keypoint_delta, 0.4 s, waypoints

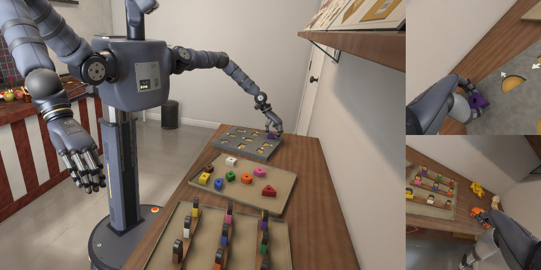R -256 335 526, 0 100 0, 78 0 -62, 96, tips 15 -12 123, 21 106 124, 4 106 125, -13 107 122, -28 104 102. L 429 551 1373, -1 100 0, -86 0 51, 30, tips 15 -23 124, 23 -68 125, 7 -68 125, -10 -43 56, -22 -42 51. Base. Camera 597, 2 39 92, 100 -5 0

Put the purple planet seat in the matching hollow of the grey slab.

R500500500 L500508500513500492488500507t504467489i498517495m499516493r500500500l500500500 B500500500
